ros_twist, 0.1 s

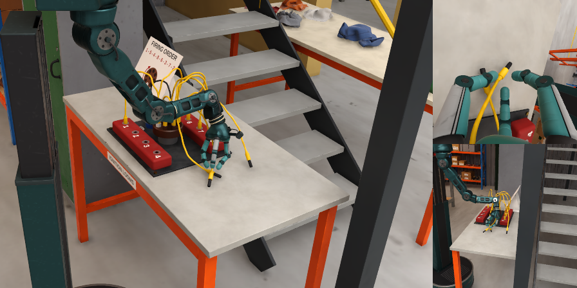R 472 121 921, -23 -54 -81, -93 -13 35, 30, tips 0 -23 153, 20 12 152, -20 12 153. Base. Camera 99 -1481 1952, 20 84 -50, 98 -20 6

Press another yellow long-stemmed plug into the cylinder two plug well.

twist: {linear: {x: -0.013, y: -0.032, z: -0.064}, angular: {x: -0.06, y: -0.01, z: -0.03}}
gripper: {position: 0.030}
thumb: {thumb_x: 0.000, thumb_y: 0.000, thumb_z: 0.000}
index: {index_x: 0.000, index_y: 0.000, index_z: 0.000}
middle: {middle_x: 0.000, middle_y: 0.000, middle_z: 0.000}
cmd_vel: {linear: {x: 0.000, y: 0.000}, angular: {z: 0.00}}
